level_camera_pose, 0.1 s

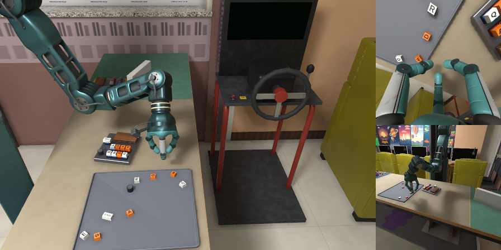R -78 626 715, 0 100 1, -10 -1 100, 26, tips 0 -21 152, 18 11 153, -18 11 153. Base. Camera 1495, 0 58 81, 100 -1 0
R481656429500600501490499600026t500500500i500500500m500500500 B500500500

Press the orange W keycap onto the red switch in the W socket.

R487658421500600500495500600025
